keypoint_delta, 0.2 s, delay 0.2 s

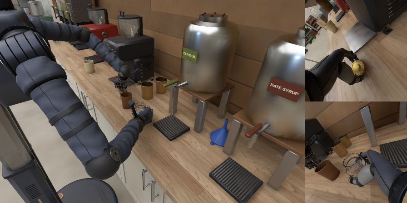R -73 595 792, -43 47 77, 87 -2 49, 58, tips 15 11 124, 21 82 125, 4 85 125, -13 87 122, -28 82 109. L -211 627 1080, 0 100 0, 51 0 -86, 52, tips 15 -11 124, 24 -79 125, 5 -78 126, -10 -43 56, -22 -42 51. Camera 1557, 0 55 83, 100 0 0

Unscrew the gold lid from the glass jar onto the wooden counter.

R499500500514500507487501492t501539491i499480497m500489498r500494500l502498500 L499504500493500513508500487t504460489i498522495m501519494r500500500l500500500
